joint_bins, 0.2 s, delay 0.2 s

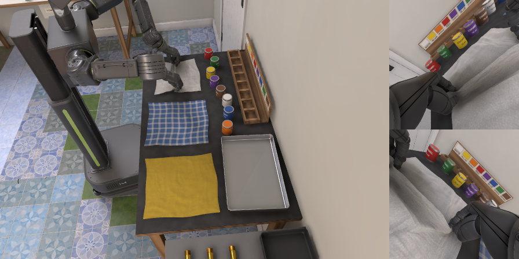R joints 108 34 -133 131 41 -71 123, 441 -131 15, 1 0 -100, 98 -19 1, 0, tips 10 47 98, 19 43 105, 2 53 105, -11 45 103, -24 45 92. L joints 103 27 -126 118 42 -57 101, 484 50 14, 0 0 -100, -98 20 -1, 0, tips 13 -43 99, 18 -51 106, 2 -53 105, -11 -44 103, -24 -45 92. Torso joints 636. Base. Camera 281 -1178 998, 14 60 -79, 95 -29 -5

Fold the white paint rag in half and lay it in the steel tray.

140 130 133 130 146 127 120 0 128 128 128 128 128 128 128 128 128 128 128 128 128 128 128 138 131 132 131 141 127 119 0 128 128 128 128 128 128 128 128 128 128 128 128 128 128 128 128 128 128 128
